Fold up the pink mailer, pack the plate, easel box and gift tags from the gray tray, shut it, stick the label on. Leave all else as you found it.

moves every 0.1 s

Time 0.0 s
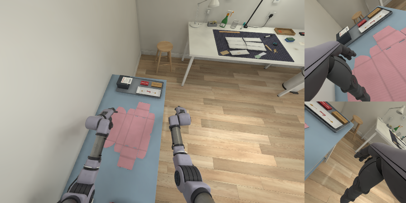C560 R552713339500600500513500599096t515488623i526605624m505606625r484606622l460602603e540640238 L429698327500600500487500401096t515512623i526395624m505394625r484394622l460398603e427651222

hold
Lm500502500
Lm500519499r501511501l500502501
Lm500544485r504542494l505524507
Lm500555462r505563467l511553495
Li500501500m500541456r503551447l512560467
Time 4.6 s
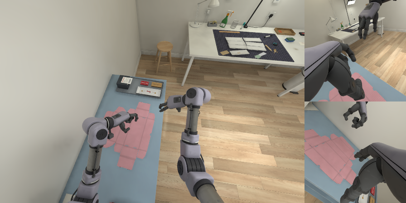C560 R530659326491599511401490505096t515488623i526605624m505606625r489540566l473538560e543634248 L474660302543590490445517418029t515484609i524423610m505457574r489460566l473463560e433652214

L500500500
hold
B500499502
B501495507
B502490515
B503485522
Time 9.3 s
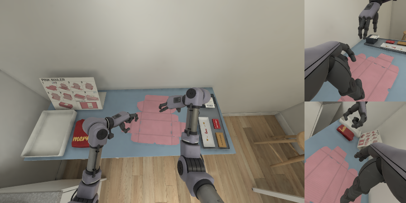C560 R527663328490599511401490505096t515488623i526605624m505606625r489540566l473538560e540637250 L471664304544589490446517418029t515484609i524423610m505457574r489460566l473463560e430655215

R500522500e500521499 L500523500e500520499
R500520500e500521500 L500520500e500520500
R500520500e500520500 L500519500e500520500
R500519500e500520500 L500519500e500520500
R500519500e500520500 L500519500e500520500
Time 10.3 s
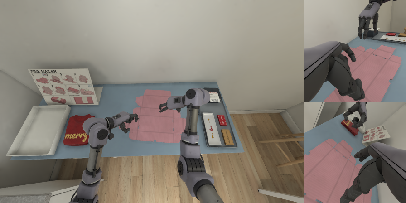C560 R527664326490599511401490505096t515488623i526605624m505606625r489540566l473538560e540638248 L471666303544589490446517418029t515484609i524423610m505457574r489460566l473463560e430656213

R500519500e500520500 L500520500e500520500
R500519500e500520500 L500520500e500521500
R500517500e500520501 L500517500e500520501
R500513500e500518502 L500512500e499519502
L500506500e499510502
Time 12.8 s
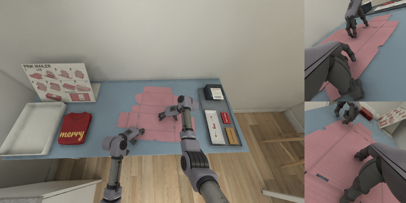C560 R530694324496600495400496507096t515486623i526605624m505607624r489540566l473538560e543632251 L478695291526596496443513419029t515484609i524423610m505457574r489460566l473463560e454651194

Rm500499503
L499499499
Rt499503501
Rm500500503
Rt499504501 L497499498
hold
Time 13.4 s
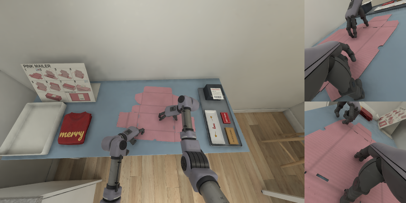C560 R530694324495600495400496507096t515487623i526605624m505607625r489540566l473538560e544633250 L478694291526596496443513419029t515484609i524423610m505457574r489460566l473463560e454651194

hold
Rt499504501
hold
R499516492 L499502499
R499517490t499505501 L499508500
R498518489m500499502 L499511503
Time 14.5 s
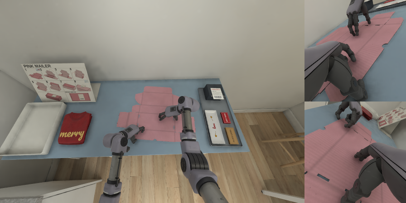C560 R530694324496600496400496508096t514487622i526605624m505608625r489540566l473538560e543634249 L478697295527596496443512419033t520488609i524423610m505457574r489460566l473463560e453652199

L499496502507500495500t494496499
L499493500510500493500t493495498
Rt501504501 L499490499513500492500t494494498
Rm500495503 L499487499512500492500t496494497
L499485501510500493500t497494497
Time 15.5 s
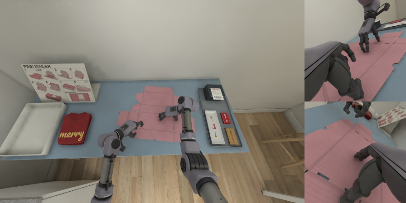C560 R530694324496600496400496509096t516488623i526605624m505608625r489540566l473538560e543634249 L479683302542590511448534421029t515484608i524423610m505457574r489460566l473463560e444653197

L501491518491497498500
Rt499504501m500492503 L501495520491497498500
L501498518492497499500
L500500508
Rm500492503
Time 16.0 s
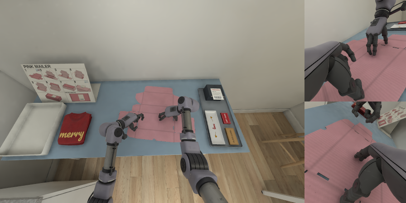C560 R530694324496600496400496509096t516488623i526605624m505608625r489540566l473538560e543634249 L480681311543590502452525416029t515484608i524423610m505457574r489460566l473463560e446654210

L498501496500500500500
Rt498505501m500491503
Rm500491502
hold
hold
Rm500490503 L500502495
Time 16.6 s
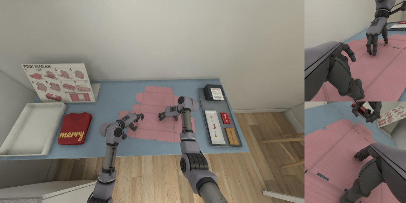C560 R530694324496600496400496509096t515487622i526605624m505608625r489540566l473538560e543634249 L479680311543590502452525416029t515484608i524423610m505457574r489460566l473463560e446654210

L500504494
hold
hold
Rm500489503
hold
hold
Rt498505501m500488504
hold
hold
Rm500488503
hold
Rt497505501m500487503
L499501496
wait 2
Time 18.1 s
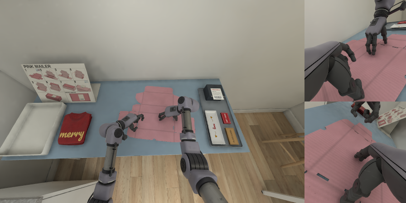C560 R530694324496600496400496509096t515487622i526605624m505607625r489540566l473538560e543634249 L480681311543590502452525416029t515484608i524423610m505457574r489460566l473463560e446654209

hold
Rm500487503
hold
hold
hold
Rt497506501
hold
hold
Rm500486503
hold
hold
hold
hold
hold
hold
Rm500485503
hold
hold
hold
hold
hold
hold
hold
Rm500484503
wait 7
R500518488496498496500 L497506480500503504500
R499518488496498495500 L495510464500505507500
R500518487496498494500 L494512457500506509500
R500518487496498494500m500484504 L494514462500506509500
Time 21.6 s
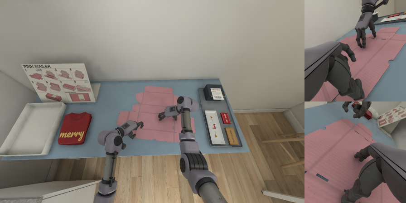C560 R529694324497600497400497509096t514490623i526605624m505606625r489540566l473538560e543634249 L478684299535594501445521419029t515484608i524423610m505457574r489460566l473463560e448653200

Rt499503500 L496524473497504508500
Rt500502500m500485504 L499532485495502506500
L500521494497501503500
Rt501502501 L499508496
R501518487495499494500t501503501
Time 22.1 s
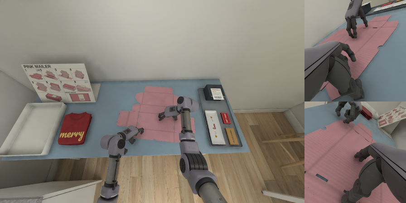C560 R529694324497600497400497508096t513490623i526605624m505605625r489540566l473538560e542634248 L477694293527596496440513421029t515484608i524423610m505457574r489460566l473463560e451652196

Rm500486504
Rt502503501
Rm500487504
Rt502502500
Rt502502500
L499504497
R500519487495499493500t502502501 L500510499
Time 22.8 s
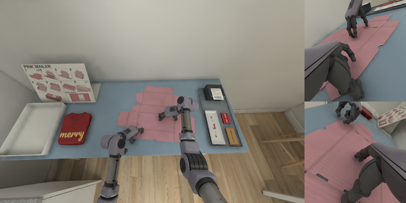C560 R529694324497600497400497508096t514491623i526605624m505606625r489540566l473538560e543634249 L477695293527596496441513421029t515484608i524423610m505457574r489460566l473463560e450652196

R500519487495499492500t503501501m500487504 L500513502
L500509505
R501519487m500488504 L500504506
Rt501501500 L501504504t498501501
Rt500501500m500489504 L502504504500500500500
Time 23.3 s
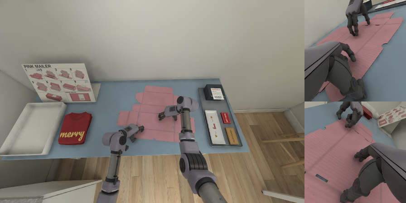C560 R529694324497600497400497509096t517491623i526605624m505605625r489540566l473538560e542634249 L477697297526596495441512420032t520487609i524423610m505457574r489460566l473463560e450653200

Rm500490504 Lt495498500
hold
Lt493495499
Rt499501500m500490504 Lt492495499
Rm500491504 Lt491494499
L501504501
Rm500491503 Lt491493498
Lt490493498
Rm500491503 Lt490492498
Lt490492498
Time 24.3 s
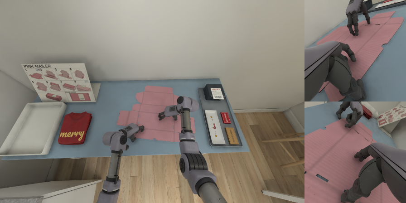C560 R529694324497600497400498509096t516492623i526605624m505606625r489540566l473538560e542634249 L477697297526596494441511420032t518487609i524423610m505457574r489460566l473463560e451653201

Rm500491504 Lt490492498
hold
Rm500491504 Lt490491498
hold
Rm500491504 L500502502504501498500t491491497
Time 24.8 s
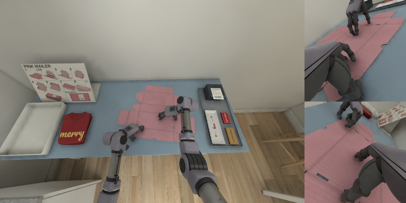C560 R529693324497600497400498510096t516492623i526605624m505607625r489540566l473538560e542634249 L477697297526596495441511420030t513485608i524423610m505457574r489460566l473463560e451653201

Rm500491504 L500499501506502496500
L499496498508502493500t496492498
L499492499512501491500t497493498
Rt499500500 L499489499513500491500t499493498
L499487499511500491500t500494498
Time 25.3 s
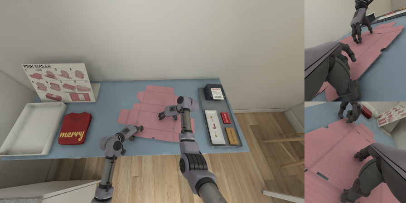C560 R530693324497600497400498510096t516492623i526605624m505607625r489540566l473538560e542634249 L477694297536593509443530423029t510484608i524423610m505457574r489460566l473463560e444652195

L500485502507501494500t501494498
L500483505t502494498
L500484506499500499500t504503501
L500485508495498499500t504506502
L501487513493498499500t503506502
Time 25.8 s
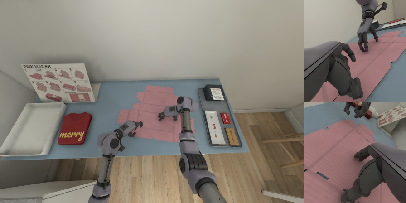C560 R530694324497600497400498509096t515492623i526605624m505607625r489540566l473538560e542634248 L478684302542590511446535423028t514483608i524423610m505457574r489460566l473463560e441653197

L501490517492498499500t502503501
Rm500489504 L501493519491497499500
Rm500489503 L502497520491497499500
L502500512493498499500
L500501503
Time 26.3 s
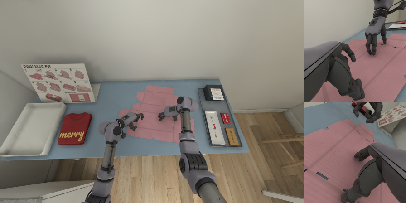C560 R529694324498600497400498509096t515492623i526605624m505607625r489540566l473538560e542634248 L479681313543590501450525417029t515484608i524423610m505457574r489460566l473463560e443654212

hold
R500519486495498493500
hold
Rm500489504
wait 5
Rt501500500
Rm500489505
hold
hold
Rt499500500
Rt499497500
Rt499496500
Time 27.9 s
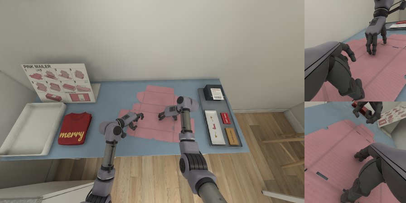C560 R529693324497600497400498509096t515490623i526605624m505606626r489540566l473538560e542634248 L479681313543590501450525417029t515484609i524423610m505457574r489460566l473463560e444654212

hold
hold
Rm500490503 Li499506503
Rt500499500
Li499511496
Li499511496
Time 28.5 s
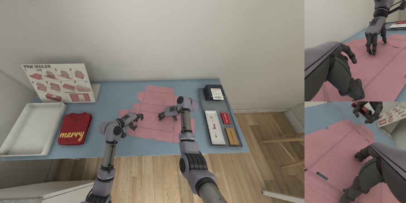C560 R529694324497600497400498509096t515487623i526605624m505606625r489540566l473538560e542634248 L479681313543590501450525417026t515484609i523430611m505457574r489460566l473463560e444654212

Li499511495
Li499510495
Li499510494
Li499509494
Li499508493
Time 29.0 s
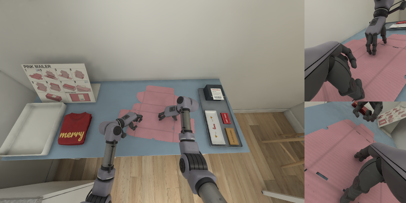C560 R529694324497600497400498509096t515487623i526605624m505606625r489540566l473538560e542634248 L479681313543590501450525417017t515484609i522447602m505457574r489460566l473463560e444654212

Li499508493
Rm500491503 Li499507492
Li500507492
Rt500501500 L499502493500501501500i500506492
Rm500491504 L496507477499504506500i500505492
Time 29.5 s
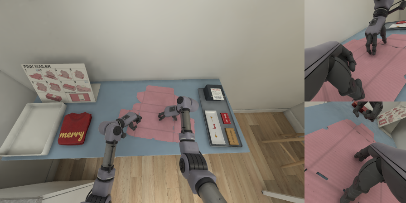C560 R529694324497600497400498509096t515487623i526605624m505606625r489540566l473538560e542634248 L479681313543590501450525417012t515484609i521457591m505457574r489460566l473463560e444654212

L493513460497507511500i500505492
L492518456495507513500i500504491
L494521464494507513500i500504491
L497526480491505512500i500503492
L499530493488502511500i500501493
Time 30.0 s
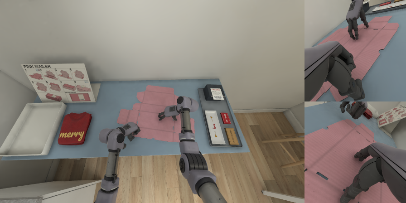C560 R529694324498600497400498509096t515488623i526605624m505607625r489540566l473538560e542634249 L475691295522597488437504423008t515484609i521465576m505457574r489460566l473463560e451653203

L500525500491500507500i500500496
L500518501496500504500
L500510501
Rt500499499 L500504502
Rt500498499 L500504502
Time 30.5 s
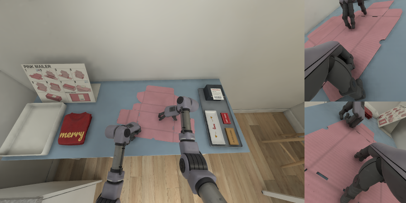C560 R529695325498600497400498509096t515488623i526605624m505607625r489540566l473538560e541635250 L475700299514597480436493423009t517485608i521465572m505457574r489460566l473463560e453654211

Rt499497498 L500504502
Rt500500501m500490505
hold
hold
R500519486 L500501498506500495500
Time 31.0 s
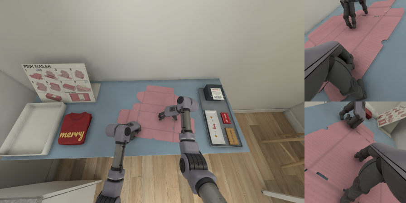C560 R529693324497600497400497509096t515487623i526605624m505606626r489540566l473538560e542634249 L475699299514597479437492423011t519487609i521465572m505457574r489460566l473463560e454653211

L500499498511500490500
Rm500490503 L499497498513500489500
L499495499513500489500
L499493499513500489500
L499491499512500490500
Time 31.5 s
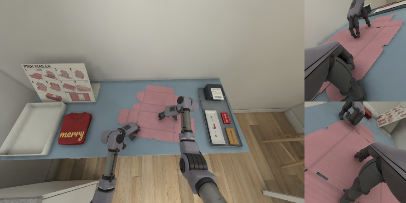C560 R529693324497600497400497509096t515487623i526605624m505606625r489540566l473538560e542634249 L476696299531595500438520424012t519488610i521465572m505457574r489460566l473463560e444653202

Rt500501500m500491503 L499489500511500491500
L499489501509500492500
L499492501506500495500t497496498
L500495502
hold
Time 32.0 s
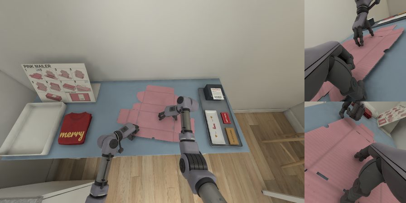C560 R529693324498600497400498510096t515488623i526605624m505607625r489540566l473538560e542634249 L476692300540591511441535427013t519489610i521465572m505457574r489460566l473463560e438653197

hold
hold
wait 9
Rm500490504 L501493504502501499500
L501487507502501498500
L502484509
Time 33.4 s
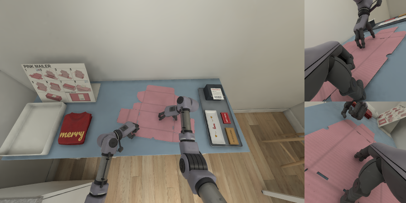C560 R529694324497600497400498510096t515488623i526605624m505607625r489540566l473538560e542634248 L476690301541590512441537428011t517487609i521465572m505457574r489460566l473463560e437653199

L501488505498500500500
L500490506495499500500
L500491508494498499500
L499495504
hold
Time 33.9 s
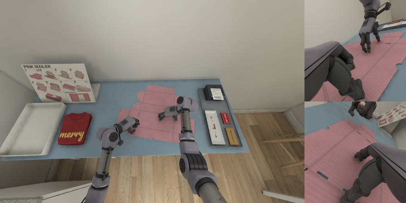C560 R529694324497600497400498509096t515488623i526605624m505607625r489540566l473538560e542634248 L477683307542590508443533425009t516485608i521465572m505457574r489460566l473463560e438654205

hold
hold
Rm500489503
hold
hold
Rm500489504
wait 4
Rt501500500
hold
Rt501501500
Rt500503500
Rt500504501m500488505
hold
Rt500503501
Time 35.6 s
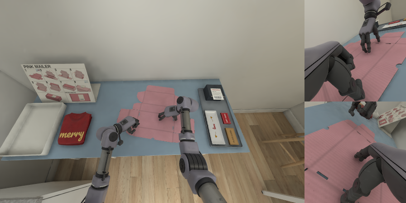C560 R529694324498600497400498509096t516490623i526605624m505607625r489540566l473538560e542634248 L477683307542590508443533425009t516485608i521465572m505457574r489460566l473463560e438654205

hold
hold
hold
L499508482495502506500
L499515469491503512500
Rm500489503 L500519471489502513500
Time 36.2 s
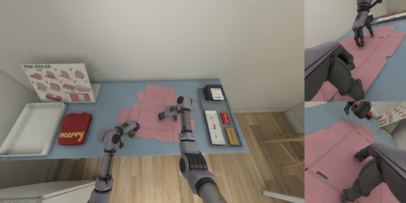C560 R529693324497600497400498509096t516492624i526605624m505607626r489540566l473538560e542634248 L476688299532595499438521424009t516485608i521465572m505457574r489460566l473463560e443654202

L501520479488502513500
L502522489487501512500
L504522496487500511500
L503518500491500508500
L501514501496500504500
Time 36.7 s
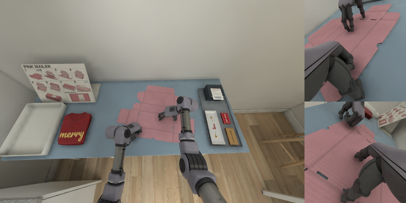C560 R529694324498600497400498509096t516492624i526605624m505607625r489540566l473538560e542634248 L477698297515597480436494424009t516485608i521465572m505457574r489460566l473463560e455653208

L499509501
L500504501
L501504502
L501504502500501499500
L501501501505501495500
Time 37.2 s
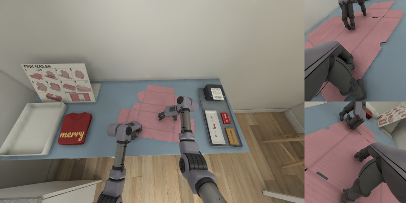C560 R529694324498600497400498509096t516492623i526605624m505606625r489540566l473538560e542634249 L477698299515597480435494424011t519488609i521465572m505457574r489460566l473463560e456653211

L500499500511500491500
L500497499514500488500
L500495499515500487500
L500492500514500488500
Rm500490504 L501491500513500488500
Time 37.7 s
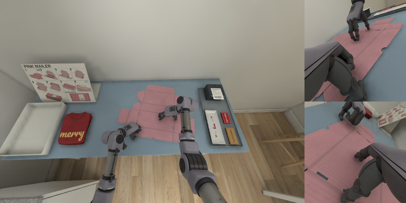C560 R529693324497600497400498509096t515492623i526605624m505606625r489540566l473538560e542634249 L478695300533594502437524426013t519489610i521465572m505457574r489460566l473463560e446653202

Rt501500500 L500488501514500488500
L500487501513500489500
L501491502508500493500
hold
hold
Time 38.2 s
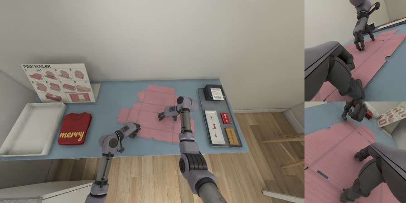C560 R529694324497600497400498509096t516492624i526605624m505607625r489540566l473538560e542634248 L478691302545588516442542431009t516485608i521465572m505457574r489460566l473463560e437653198

Rt499500500
hold
hold
Rm500489503
hold
hold
hold
Rm500489504 L499501496500500500500
hold
Rt499500500
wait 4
Rm500488504
hold
Rt499500500
hold
hold
Rt498501500m500488505
hold
hold
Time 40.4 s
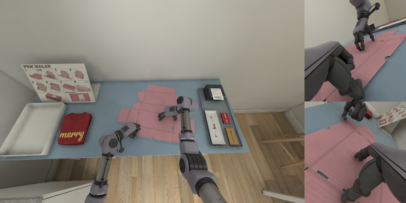C560 R529693324498600497400498509096t515492624i526605624m505607625r489540566l473538560e542634248 L478691302545588516442542431009t516485608i521465572m505457574r489460566l473463560e437653198

Rm500488504
hold
Rt500500499
hold
Rt501500500
Rt501498501
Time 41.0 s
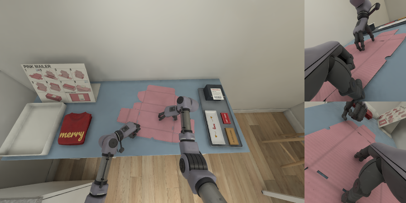C560 R529694324497600497400497509096t515492623i526605624m505607626r489540566l473538560e542634248 L478691302545588516442542431009t516485608i521465572m505457574r489460566l473463560e437653198

Rt501497501m500488503
Rt500497500
Rt500496499
L499501496501502501500t500491500i500491520
Rt500496499 L496500498504507503500t500495500i502466535
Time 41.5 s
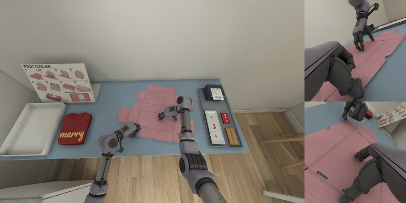C560 R529694324498600497400498509096t515488623i526605624m505606625r489540566l473538560e542634249 L478691302544588516439543433006t516481609i521462584m505457574r489460566l473463560e437653198

Rt500497499 L492499500506512506500t500499500i503465532
L490498500507514507500t500505500i502473515
Rm500489504 L491498500508513507500t500505500i502484505
Rt500501500 L490498500508514507500
L491498500507514507500
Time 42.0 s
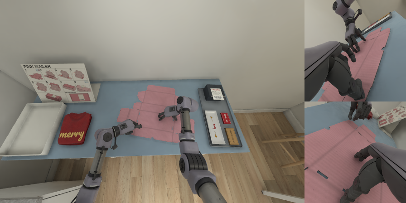C560 R529694324497600497400498509096t515486622i526605624m505607625r489540566l473538560e542634249 L473689304537591519419542458029t516484609i524424610m505457574r489460566l473463560e428653205

L490498500507513507500
L491499500507513507500
L491498500507514507500
L490498500507514507500
L490499500508514507500
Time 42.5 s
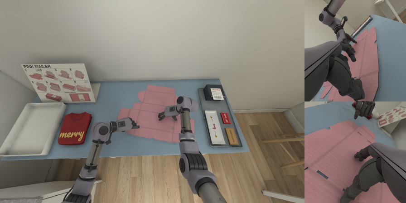C560 R529694324497600497400498509096t515487622i526605624m505607625r489540566l473538560e542634248 L468687306531592524408535484030t516485609i524423610m505457574r489460566l473463560e423652213

L491500499507514507500
L492501499507513507500
L490507499506511507500
L484519501504506510500
L482527501502501512500
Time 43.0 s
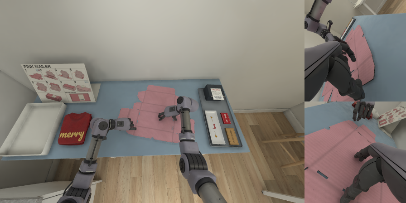C560 R529694324497600497400498509096t515487622i526605624m505607625r489540566l473538560e542634248 L461692309521593530402519508030t516485609i524423610m505457574r489460566l473463560e422651219

L492523498
L502514496
L506507495
L507504494499499501500
L508504494
